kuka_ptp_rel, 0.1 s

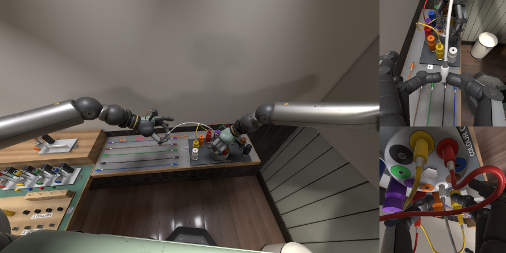R joints 102 39 -125 102 -31 10 -4, 564 -91 940, 13 50 -86, -94 35 6, 28, tips 0 -23 143, 23 49 146, 0 22 146, -23 41 147. L joints 85 69 -93 118 -37 16 155, 515 135 1053, 20 -75 -63, -97 -22 -6, 4, tips 0 13 128, 23 -78 145, 0 -8 130, -23 -78 145. Torso joints 784. Base. Camera 135 7 1512, 69 6 -72, 8 -100 0

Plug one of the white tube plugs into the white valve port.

R: GRIP(29.4)
L: GRIP(0.0)
